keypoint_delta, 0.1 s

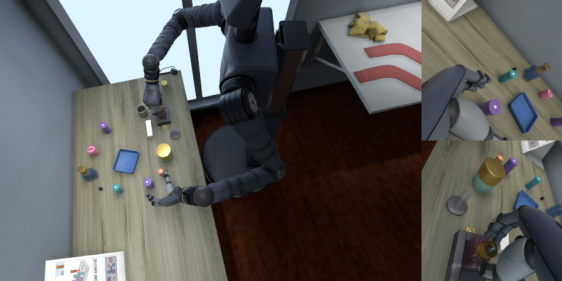R -281 1015 660, 0 100 1, -10 1 -99, 33, tips 15 23 124, 24 71 126, 6 71 125, -10 40 63, -22 40 58. L -244 960 266, -61 32 72, 61 -40 69, 96, tips 15 12 123, 21 -106 124, 4 -106 125, -13 -107 122, -28 -104 102. Base. Camera 1107, -3 90 43, 100 3 0

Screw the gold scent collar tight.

R500499500480501492521500505t500500500i500500500m500500500r500500501l500500500 L500500500 B500500500
